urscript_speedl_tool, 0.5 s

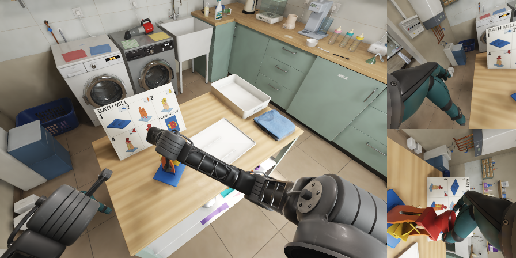R -126 574 445, 23 75 62, -94 0 34, 36, tips 15 10 124, 15 78 125, 6 44 71, -10 41 63. L -288 494 154, 7 99 14, 94 -2 -34, 96, tips 15 12 123, 21 -106 124, 4 -106 125, -13 -107 122. Base. Camera 821, 0 76 65, 100 0 0

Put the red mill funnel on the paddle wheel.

speedl(in_tool([0.011, 0.000, 0.013, 0.00, 0.01, 0.00]), a=5) # right
rq_move(199) # right
set_thumb([0.000, 0.000, 0.000]) # right
set_index([0.000, 0.000, 0.000]) # right
set_middle([0.000, 0.000, 0.000]) # right
set_ring([0.000, 0.000, 0.000]) # right
speedl(in_tool([0.000, 0.000, 0.000, 0.00, 0.00, 0.00]), a=5) # left
rq_move(0) # left
set_thumb([0.000, 0.000, 0.000]) # left
set_index([0.000, 0.000, 0.000]) # left
set_middle([0.000, 0.000, 0.000]) # left
set_ring([0.000, 0.000, 0.000]) # left
set_base([0.000, 0.000, 0.000])
